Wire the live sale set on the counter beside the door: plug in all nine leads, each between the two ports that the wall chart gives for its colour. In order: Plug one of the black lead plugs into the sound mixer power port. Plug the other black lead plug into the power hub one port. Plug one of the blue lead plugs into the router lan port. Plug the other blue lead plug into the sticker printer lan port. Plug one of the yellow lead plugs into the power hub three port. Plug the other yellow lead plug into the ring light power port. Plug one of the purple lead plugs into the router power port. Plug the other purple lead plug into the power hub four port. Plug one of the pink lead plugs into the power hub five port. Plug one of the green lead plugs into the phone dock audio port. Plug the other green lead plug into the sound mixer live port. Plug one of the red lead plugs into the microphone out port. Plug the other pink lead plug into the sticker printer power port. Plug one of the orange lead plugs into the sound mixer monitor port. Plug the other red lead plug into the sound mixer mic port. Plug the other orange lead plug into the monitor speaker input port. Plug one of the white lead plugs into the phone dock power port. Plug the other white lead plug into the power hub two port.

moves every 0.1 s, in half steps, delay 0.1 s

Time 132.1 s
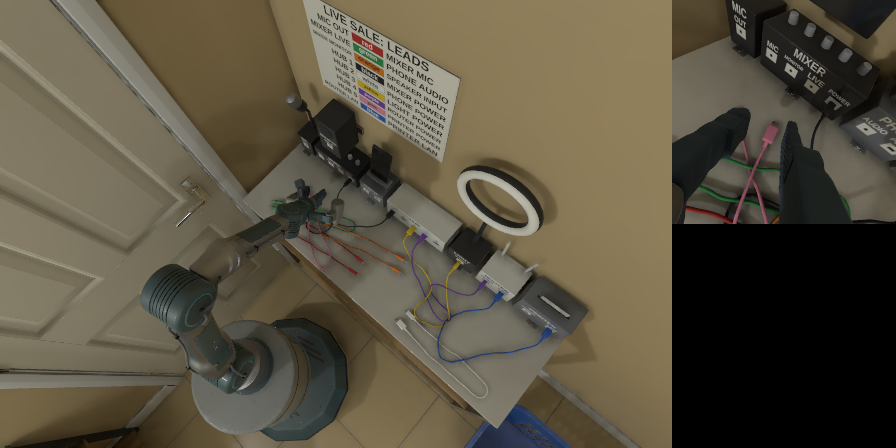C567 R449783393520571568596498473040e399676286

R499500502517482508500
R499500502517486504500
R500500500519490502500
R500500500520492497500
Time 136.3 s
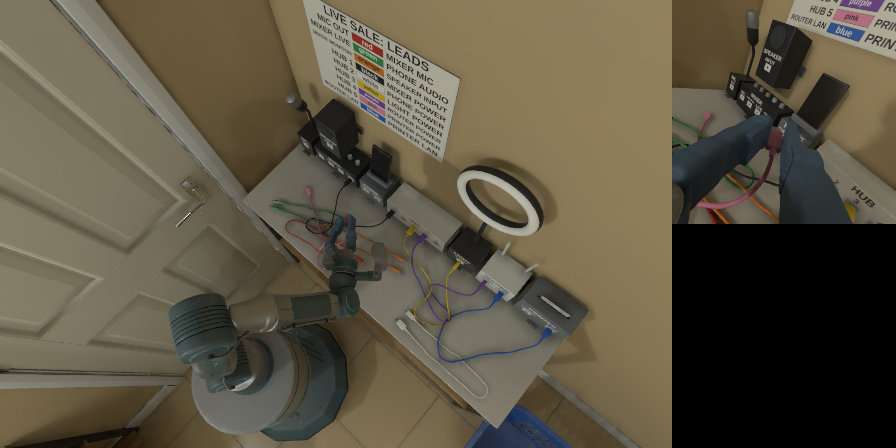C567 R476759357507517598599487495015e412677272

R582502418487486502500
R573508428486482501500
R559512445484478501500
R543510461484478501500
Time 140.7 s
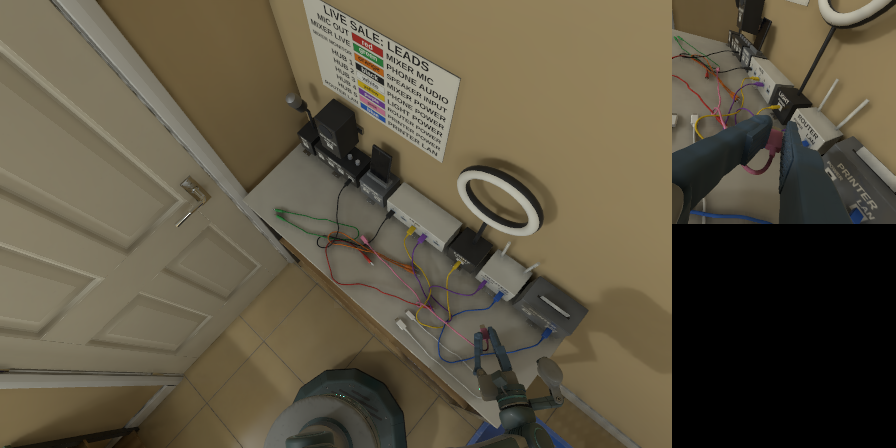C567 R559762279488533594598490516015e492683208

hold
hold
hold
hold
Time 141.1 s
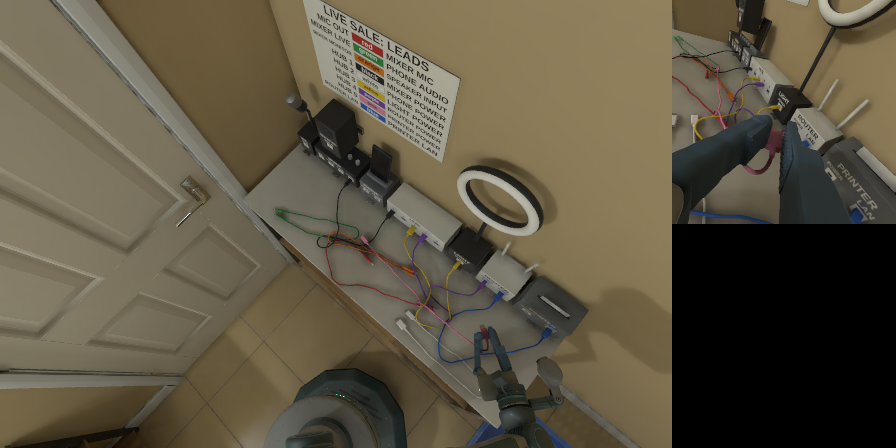C567 R559762279488533594598490516015e492683208

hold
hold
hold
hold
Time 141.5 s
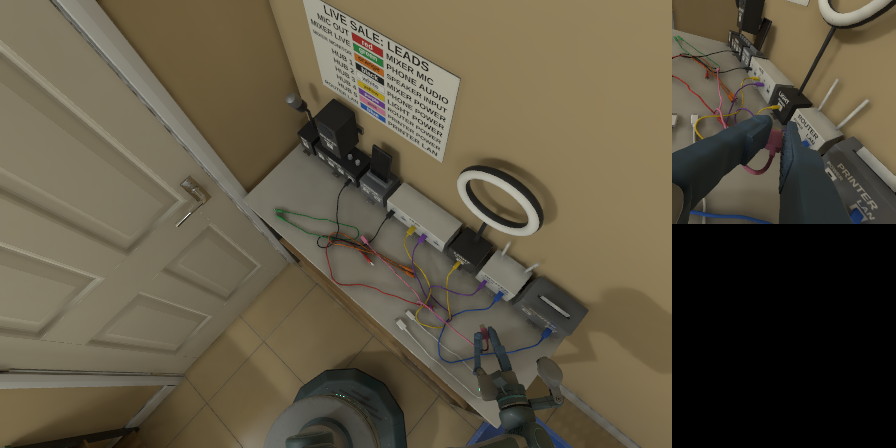C567 R559762279488533594598490516015e492683208

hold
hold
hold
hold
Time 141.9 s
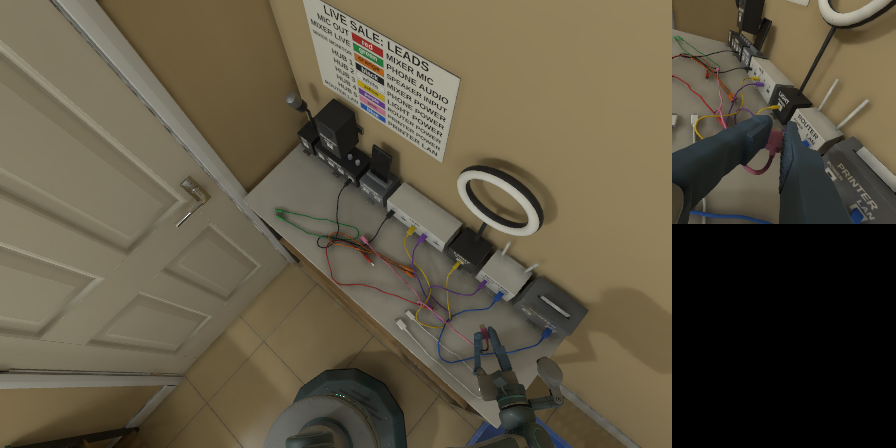C567 R559762279488533594598490516015e492683208

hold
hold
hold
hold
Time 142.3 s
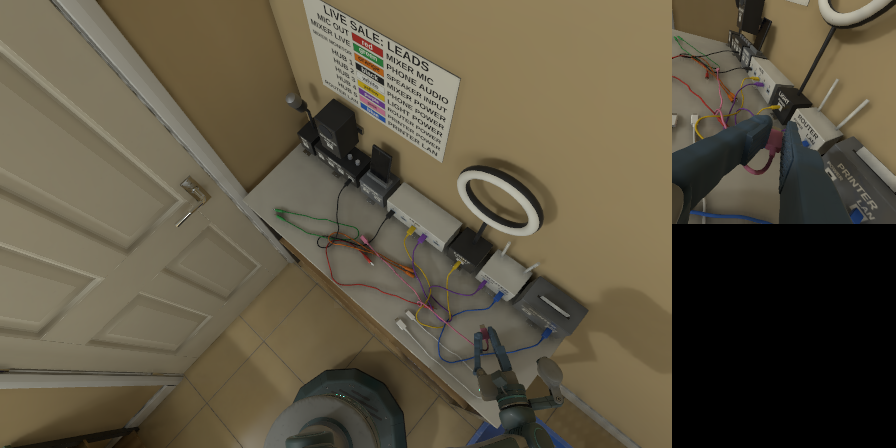C567 R559762279488533594598490516015e492683208

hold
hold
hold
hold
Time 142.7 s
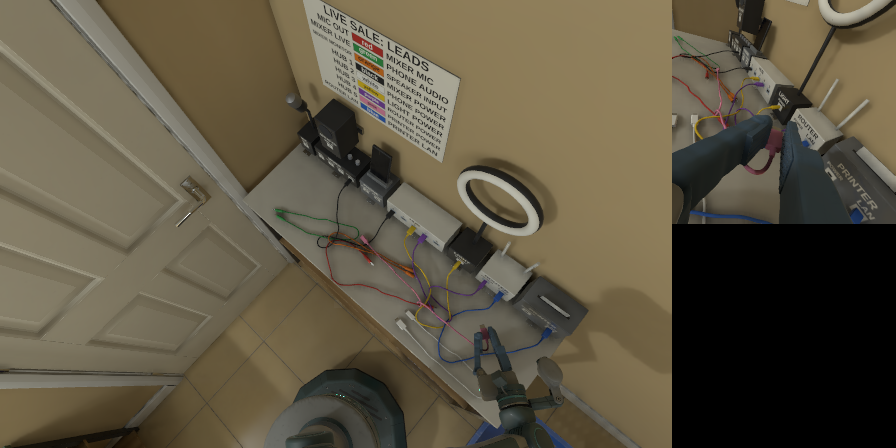C567 R559762279488533594598490516015e492683208

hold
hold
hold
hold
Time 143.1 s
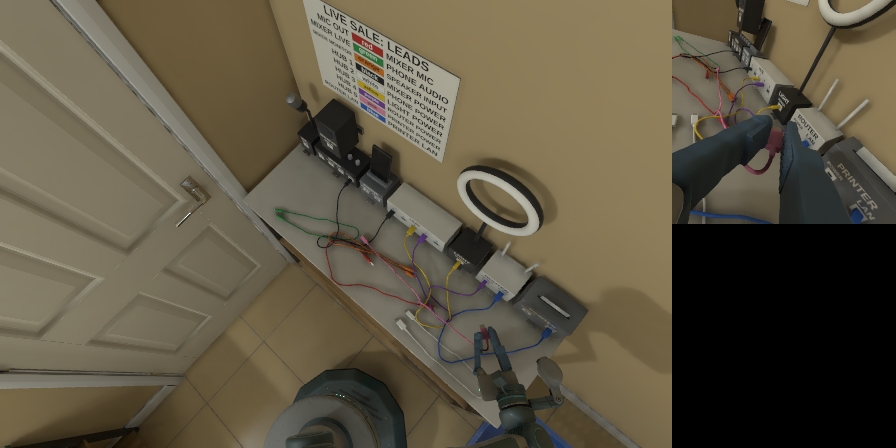C567 R559762279488533594598490516015e492683208

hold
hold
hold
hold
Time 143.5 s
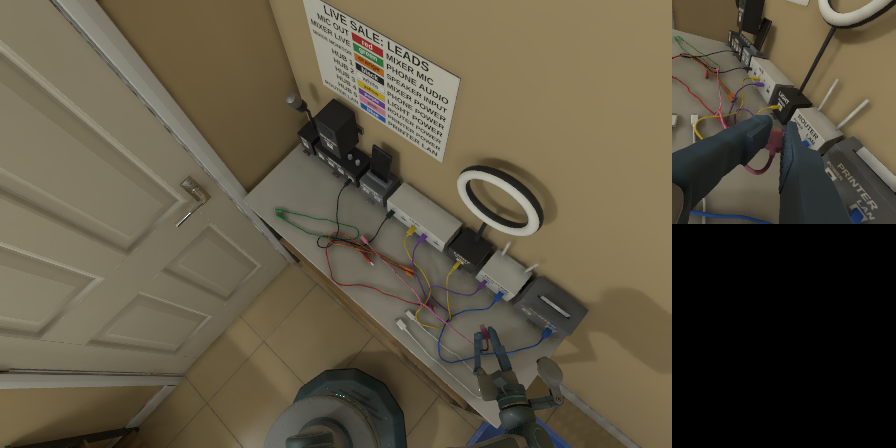C567 R559762279488533594598490516015e492683208

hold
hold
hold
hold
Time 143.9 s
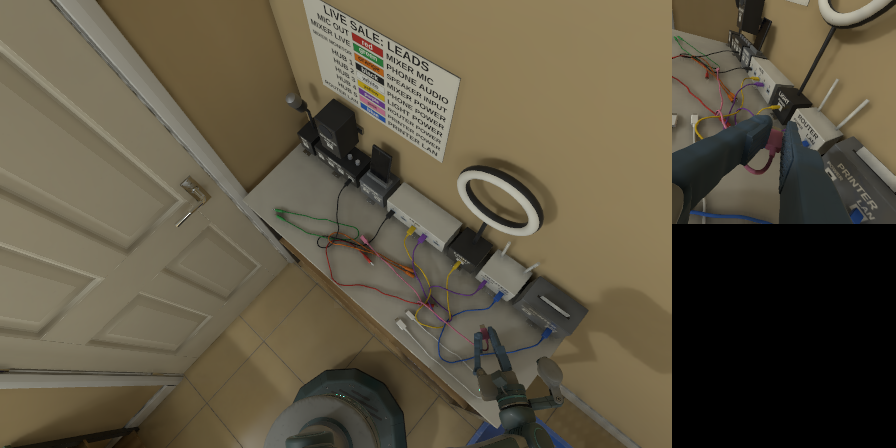C567 R559762279488533594598490516015e492683208

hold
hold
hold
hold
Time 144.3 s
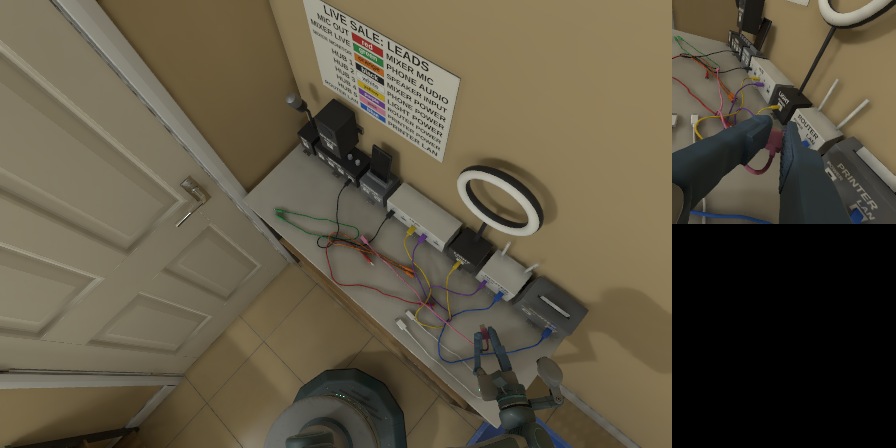C567 R559762279488533594598490516015e492683208

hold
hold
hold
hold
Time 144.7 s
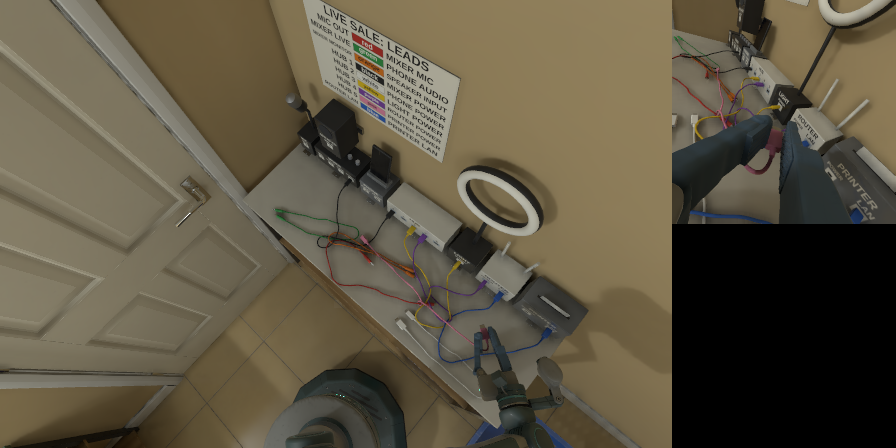C567 R559762279488533594598490516015e492683208

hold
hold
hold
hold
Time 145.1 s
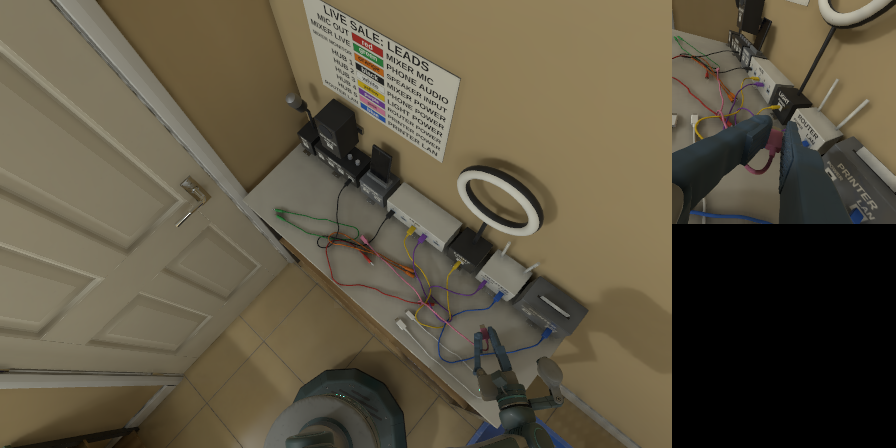C567 R559762279488533594598490516015e492683208

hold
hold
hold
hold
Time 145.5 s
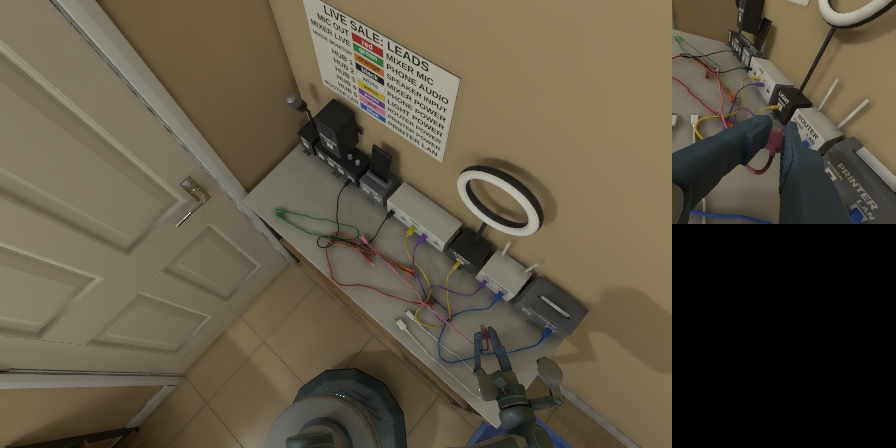C567 R559762279488533594598490516015e492683208

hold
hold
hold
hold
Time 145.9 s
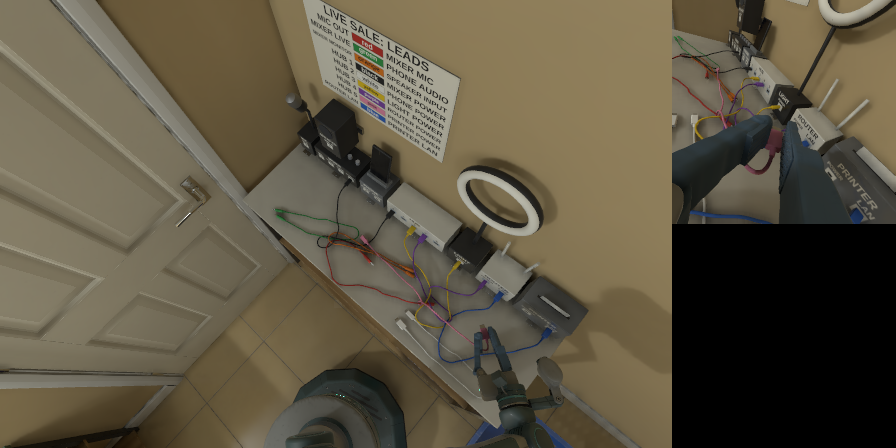C567 R559762279488533594598490516015e492683208

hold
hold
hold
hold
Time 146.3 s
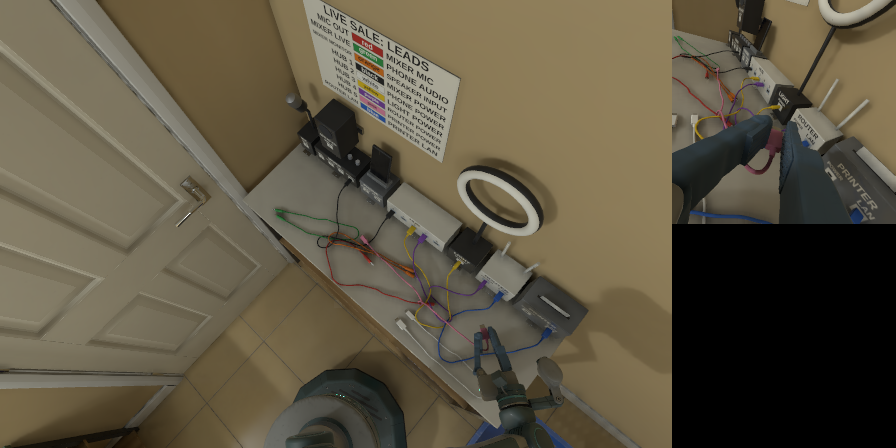C567 R559762279488533594598490516015e492683208

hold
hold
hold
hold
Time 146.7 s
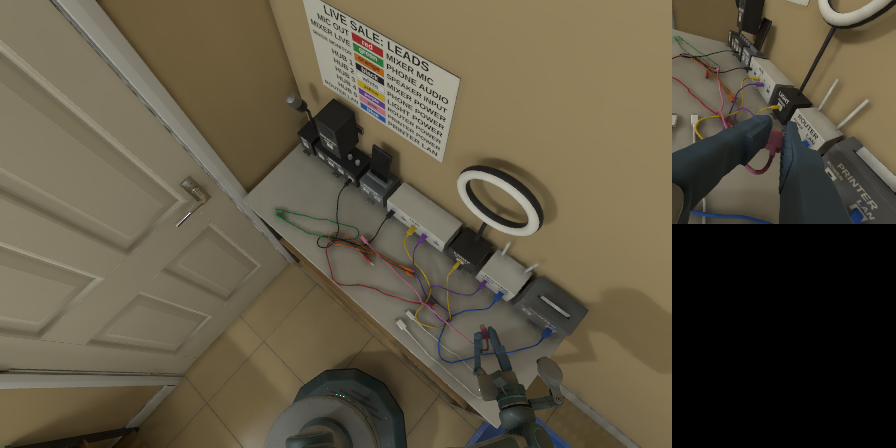C567 R559762279488533594598490516015e492683208

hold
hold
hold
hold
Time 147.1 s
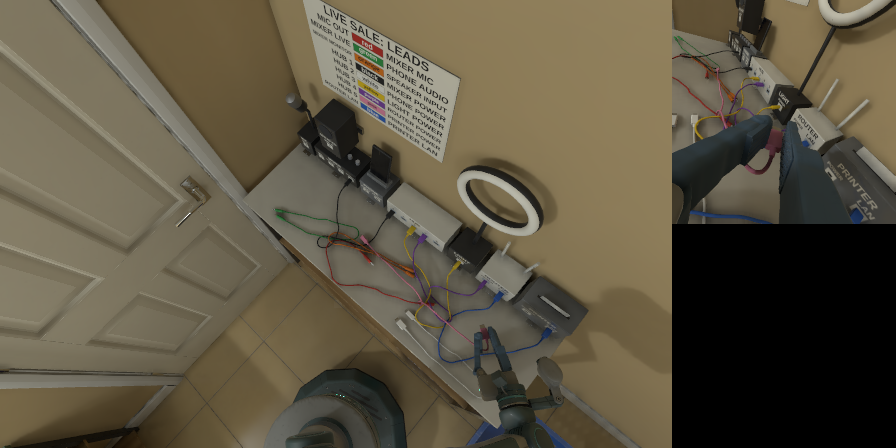C567 R559762279488533594598490516015e492683208

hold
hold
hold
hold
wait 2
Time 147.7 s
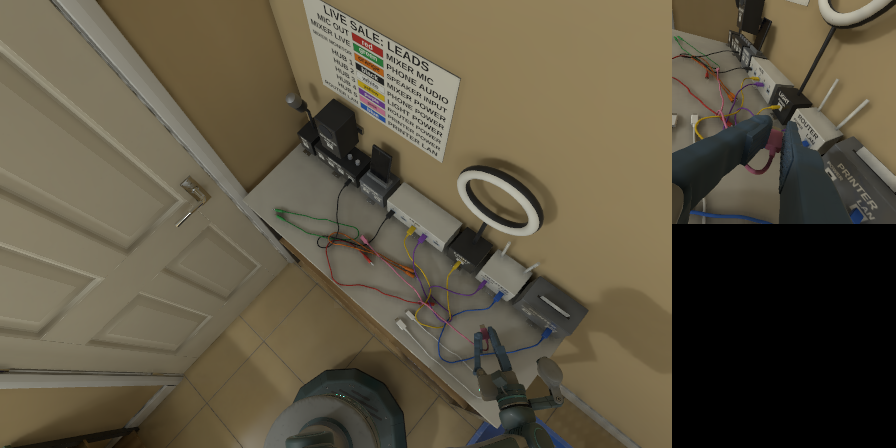C567 R559762279488533594598490516015e492683208

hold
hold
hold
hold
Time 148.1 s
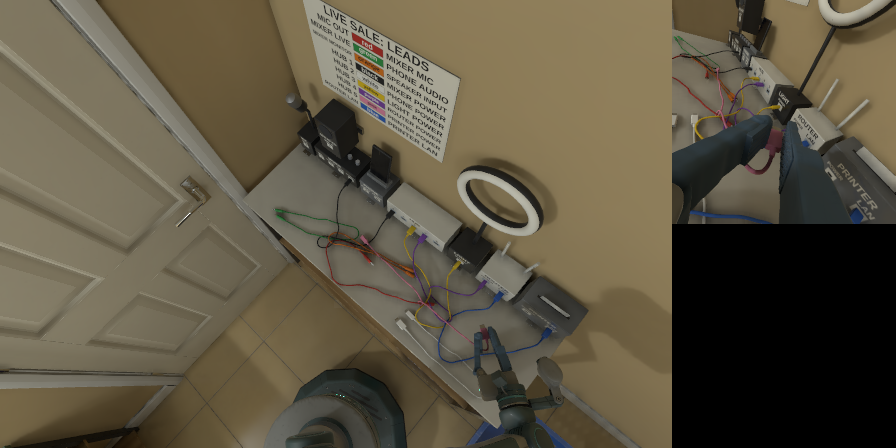C567 R559762279488533594598490516015e492683208

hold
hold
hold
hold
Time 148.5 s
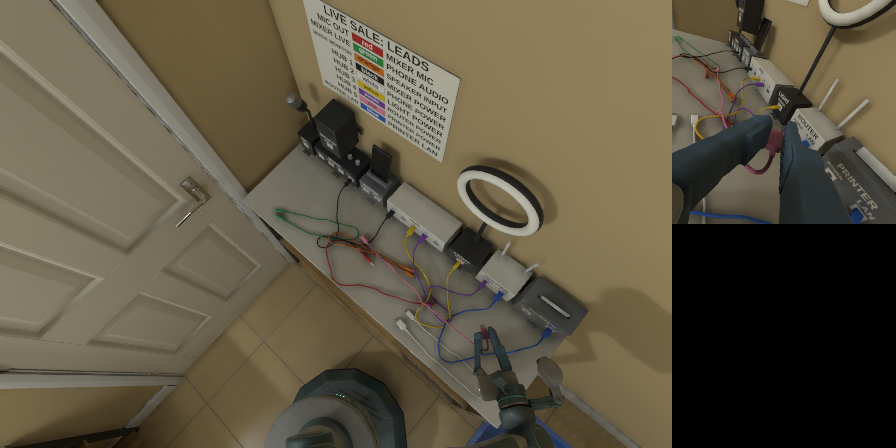C567 R559762279488533594598490516015e492683208

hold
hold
R476482517499496497500
R453466539499490497500
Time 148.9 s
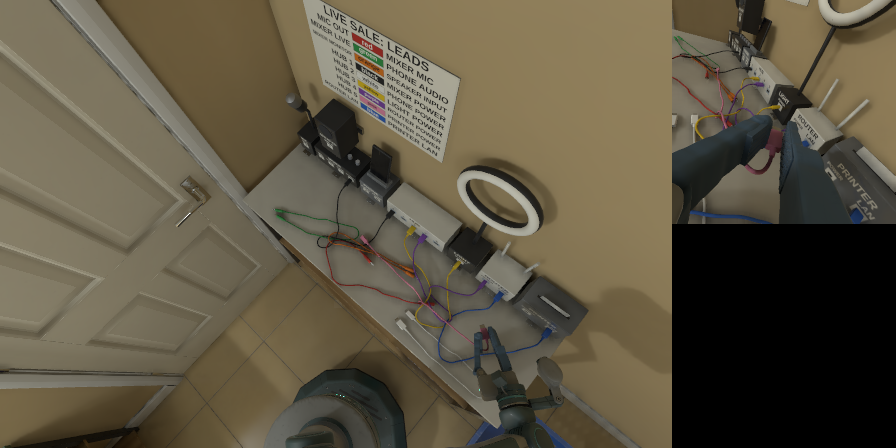C567 R559762279488533594598490516015e492683208

R429450563496488500500
R417444573492488502500
R411440577492488502500
R410438577493486501500
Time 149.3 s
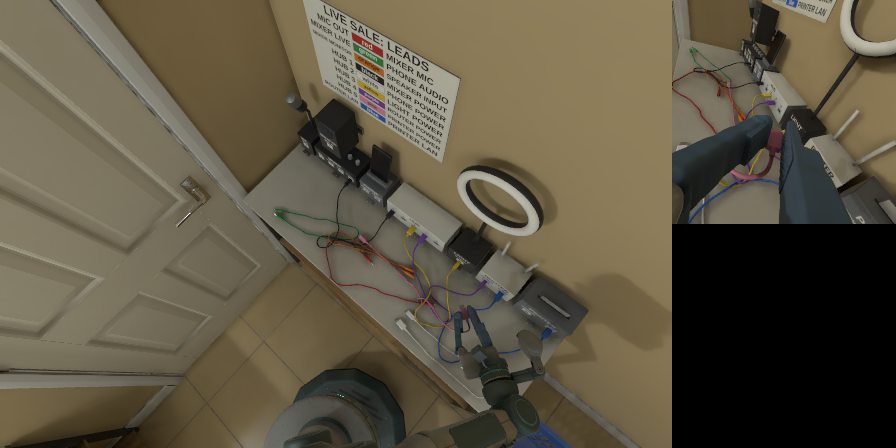C567 R544752293480537591596491525015e481679211

R413436577493486501500
R415432575494488499500
R417426574496490498500
R420420572498490499500
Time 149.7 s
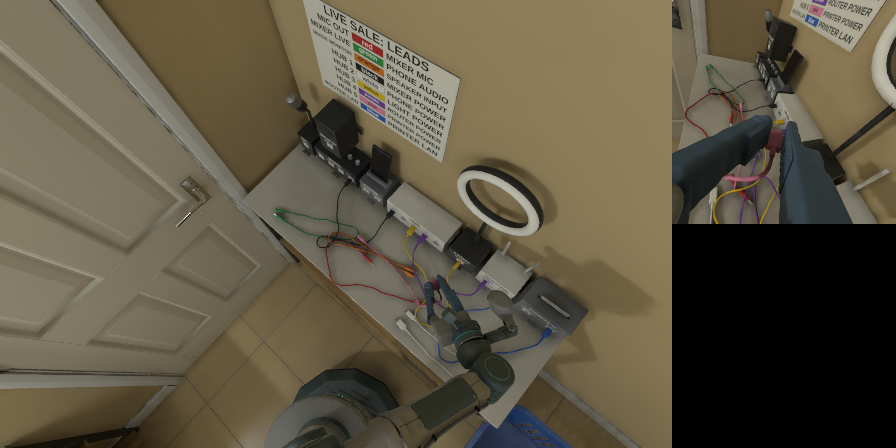C567 R526739309473542587594492534015e468675213

R425414570500492500500
R430408568501496498500
R434402563
R437394560506500499500
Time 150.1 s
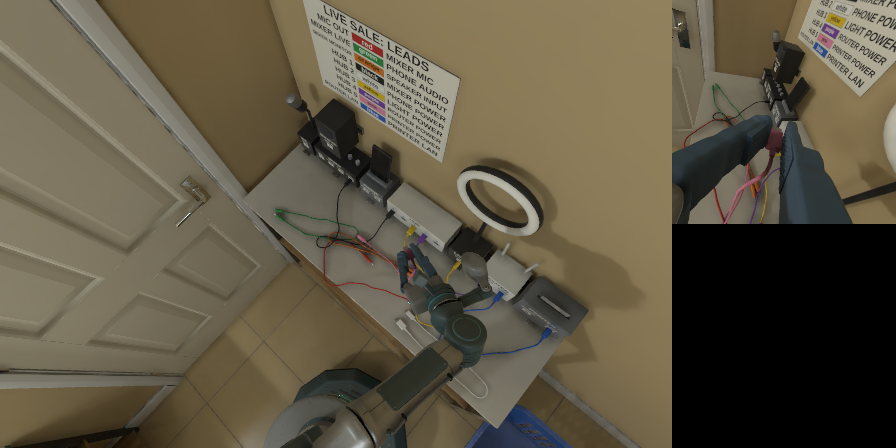C567 R511721324469543585592491538015e459673212

R445388553507502500500
R453382546509506501500
R465374539511510502500
R472370532512512503500
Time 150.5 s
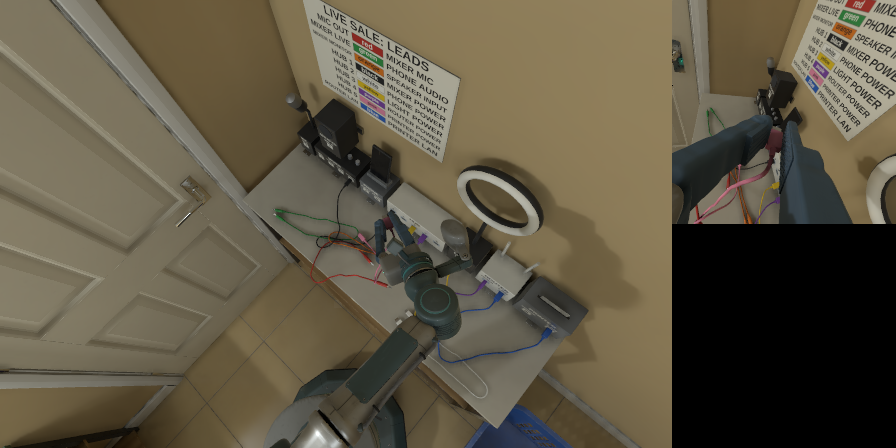C567 R500699334472540587593490535015e454673210

R481366521514514504500
R490366512517516503500
R497368505517516506500
R503376502517516506500
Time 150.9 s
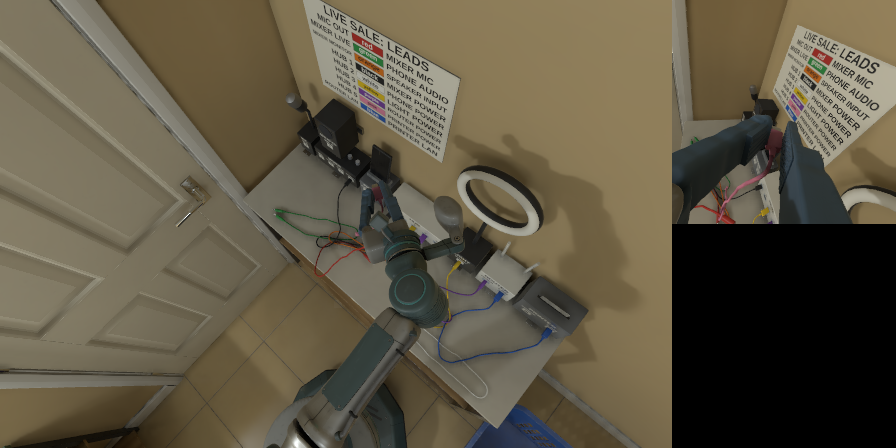C567 R497671339480531593597490524015e451672208

R505400499517512503500
R502428497513506501500
R502462497
R499484497
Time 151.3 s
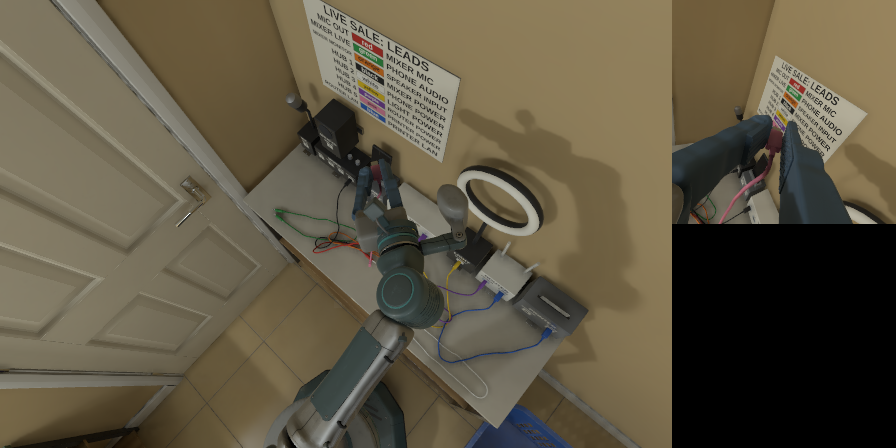C567 R498653339486521597598490516015e451672208

hold
R498498496501500498500
hold
hold
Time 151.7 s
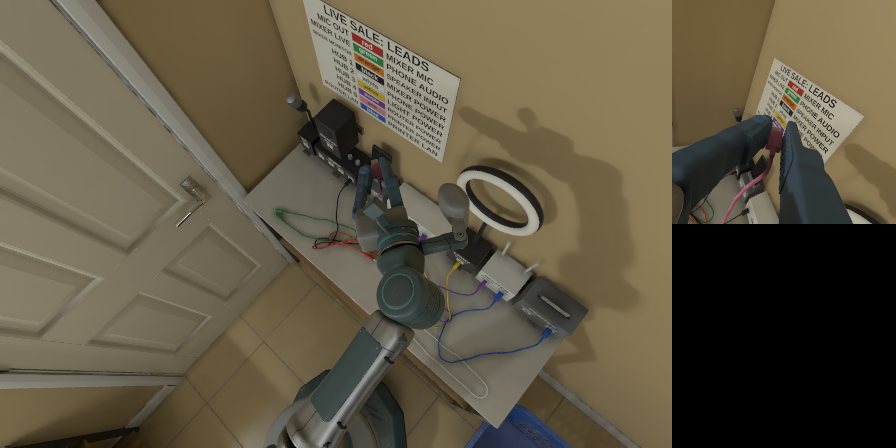C567 R498652339486521597598489516015e451672208

R498498499
hold
hold
hold
